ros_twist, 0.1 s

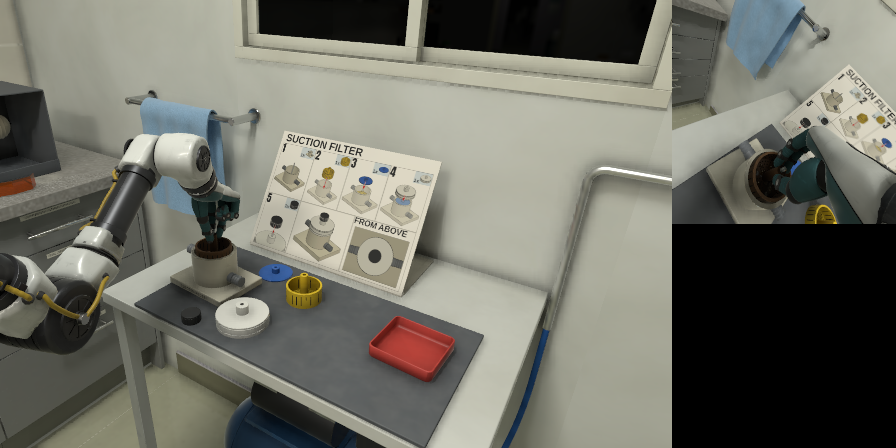R 571 -241 131, 0 0 -100, 100 0 0, 7, tips 15 36 124, 24 58 125, 6 58 125, -9 40 60, -20 40 54. Base. Camera -234 -650 568, 89 17 -42, 20 -98 4

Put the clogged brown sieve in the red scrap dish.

twist: {linear: {x: 0.003, y: -0.001, z: 0.157}, angular: {x: 0.00, y: 0.00, z: 0.00}}
gripper: {position: 0.000}
thumb: {thumb_x: 0.000, thumb_y: 0.000, thumb_z: 0.000}
index: {index_x: 0.000, index_y: 0.000, index_z: 0.000}
middle: {middle_x: 0.000, middle_y: 0.000, middle_z: 0.000}
ring: {ring_x: 0.000, ring_y: 0.000, ring_z: 0.000}
little: {little_x: -0.003, little_y: 0.001, little_z: -0.012}
cmd_vel: {linear: {x: 0.000, y: 0.000}, angular: {z: 0.00}}
